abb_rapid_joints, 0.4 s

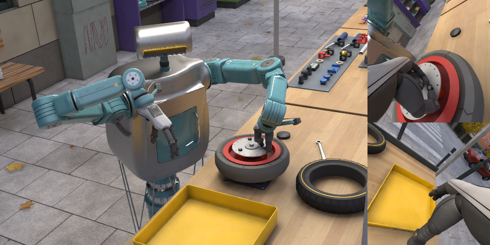R joints 150 66 -104 127 92 -84 61, 447 -261 265, 0 0 -100, 100 0 0, 96, tips 15 -12 123, 21 106 124, 4 106 125. L joints 114 11 -106 65 127 -115 -146, 492 125 116, -1 0 -100, 94 -35 -1, 9, tips 17 -30 107, 18 -64 108, 6 -43 74. Torso joints 221. Base. Camera 1616 -1013 1020, -73 52 -44, 61 79 -8
T_ROB_R: MoveAbsJ [150.4,65.7,-104.5,126.9,91.5,-84.1,60.9], vmax, fine, tool0;
T_ROB_R: g_MoveTo 96.0;
T_ROB_R: Set_thumb [15.1,-12.1,123.1];
T_ROB_R: Set_index [21.2,105.7,124.2];
T_ROB_R: Set_middle [4.1,106.4,125.3];
T_ROB_L: MoveAbsJ [114.1,11.4,-105.8,64.8,126.8,-115.1,-146.2], vmax, fine, tool0;
T_ROB_L: g_MoveTo 8.9;
T_ROB_L: Set_thumb [17.5,-30.0,106.8];
T_ROB_L: Set_index [17.7,-64.4,108.1];
T_ROB_L: Set_middle [5.8,-43.3,74.0];
Set_torso [221.2];
Set_base [0.0,0.0,0.0];

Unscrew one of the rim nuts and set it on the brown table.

T_ROB_R: Set_thumb [15.0,-12.0,123.1];
T_ROB_R: Set_index [21.2,105.6,124.3];
T_ROB_L: MoveAbsJ [113.9,11.9,-105.6,64.4,127.8,-114.4,-143.3], vmax, fine, tool0;
T_ROB_L: g_MoveTo 1.4;
T_ROB_L: Set_thumb [17.5,-35.0,106.7];
T_ROB_L: Set_index [17.7,-59.5,108.1];
T_ROB_L: Set_middle [6.2,-43.3,73.6];
Set_base [-0.1,0.1,0.0];
